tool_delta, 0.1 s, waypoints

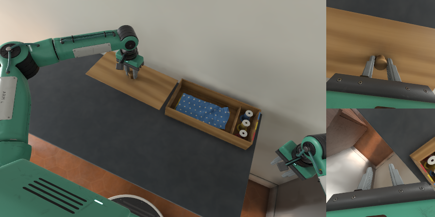R 450 713 196, -1 100 0, -54 0 84, 41. L -111 740 631, -1 100 0, -88 -1 47, 30. Base. Camera 1706, 4 85 52, 100 -5 0

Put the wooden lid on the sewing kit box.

R500500500 L494427494500499503490 B500500500
